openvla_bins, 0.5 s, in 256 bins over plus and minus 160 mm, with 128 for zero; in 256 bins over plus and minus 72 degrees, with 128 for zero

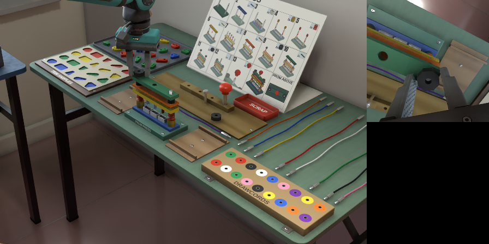R -123 -141 1528, -1 86 52, -99 -9 14, 36. Base. Camera 811, 1 -85 -52

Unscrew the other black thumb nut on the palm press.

128 128 128 128 214 181 83 128 128 128
